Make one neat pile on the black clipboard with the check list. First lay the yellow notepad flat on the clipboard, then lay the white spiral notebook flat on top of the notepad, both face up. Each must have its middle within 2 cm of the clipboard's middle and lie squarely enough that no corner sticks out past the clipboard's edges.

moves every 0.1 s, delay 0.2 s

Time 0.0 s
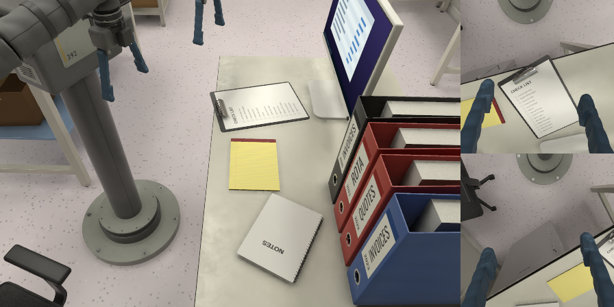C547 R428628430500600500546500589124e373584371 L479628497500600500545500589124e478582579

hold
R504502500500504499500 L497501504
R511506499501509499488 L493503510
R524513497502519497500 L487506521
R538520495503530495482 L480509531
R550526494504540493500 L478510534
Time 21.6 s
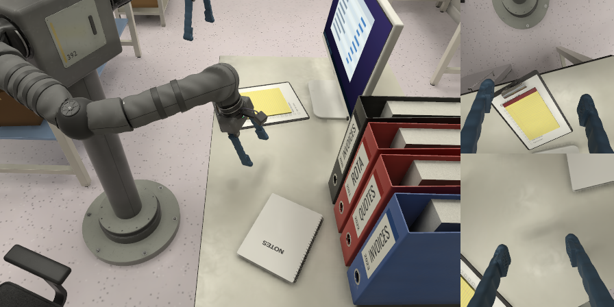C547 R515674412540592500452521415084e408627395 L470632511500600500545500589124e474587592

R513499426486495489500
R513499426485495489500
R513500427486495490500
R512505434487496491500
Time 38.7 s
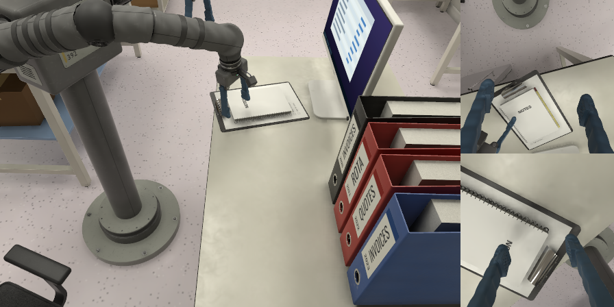C547 R501677468510599511433515427084e420585430 L470632511500600500545500589124e474587592

R452455496
R455458496500500501507
R463466497
R472475498
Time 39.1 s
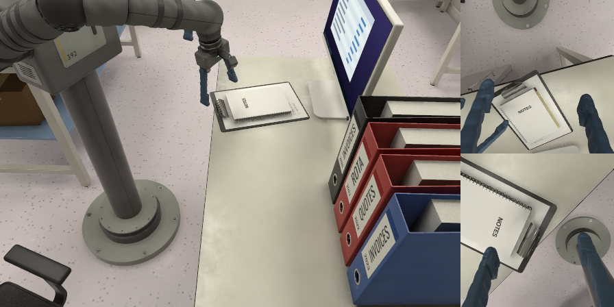C547 R485659467511599510433515427117e410570420 L470632511500600500545500589124e474587592

R484486499
hold
hold
R499500500
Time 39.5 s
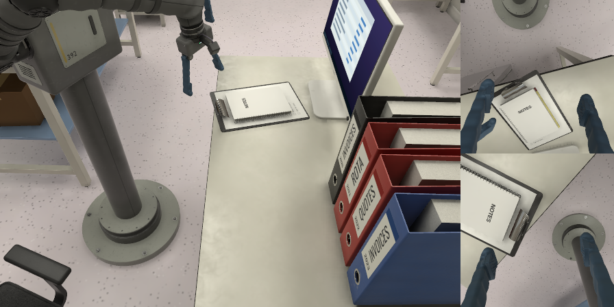C547 R475650466511599510434515427124e402561415 L470632511500600500545500589124e474587592

hold
hold
hold
hold
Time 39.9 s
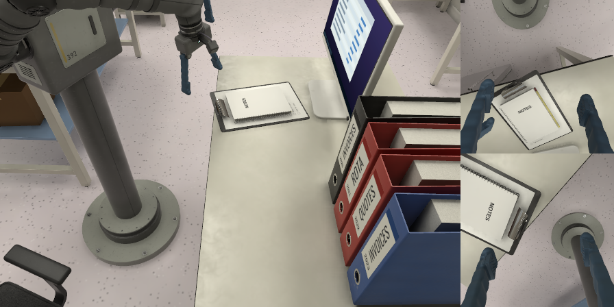C547 R474649466510599510433515427124e401561415 L470632511500600500545500589124e474587592

hold
hold
hold
hold
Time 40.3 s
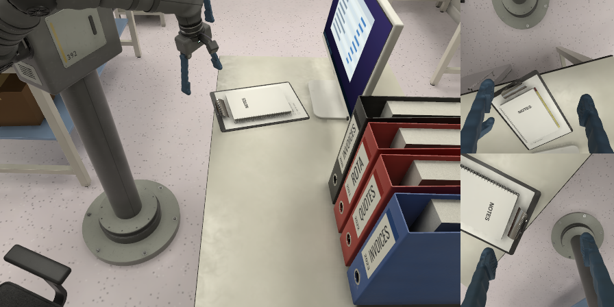C547 R474649466510599510433514427124e401561415 L470632511500600500545500589124e474587592

done
